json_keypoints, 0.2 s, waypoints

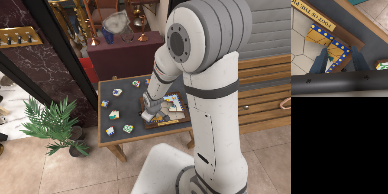R 278 291 44, 1 1 -100, -98 22 0, 46. Base. Head 26 57. Camera -13 181 739, 49 24 -84, 44 -90 0
{"arm": {"points": [277.4, 290.1, 164.2, 310.3, 283.4, 44.4, 245.9, 297.9, 44.1]}, "base": [0.0, 0.0, 0.000], "head": [0.460, 0.988]}

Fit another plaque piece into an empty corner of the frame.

{"arm": {"points": [277.1, 290.0, 156.3, 307.6, 283.9, 36.4, 248.0, 297.3, 36.2]}, "base": [1.2, 0.0, 0.000], "head": [0.457, 0.988]}
